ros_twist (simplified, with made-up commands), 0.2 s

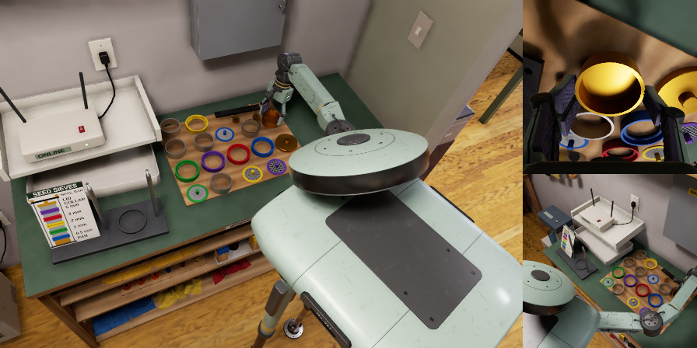R 708 -377 860, -3 21 -98, -99 -14 0, 75. Base. Camera -50 462 1975, 40 -44 -80, -64 -76 11

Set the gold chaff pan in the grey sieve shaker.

twist: {linear: {x: -0.046, y: 0.088, z: 0.091}, angular: {x: -0.04, y: -0.01, z: 0.08}}
gripper: {position: 0.066}
cmd_vel: {linear: {x: 0.000, y: 0.000}, angular: {z: 0.00}}
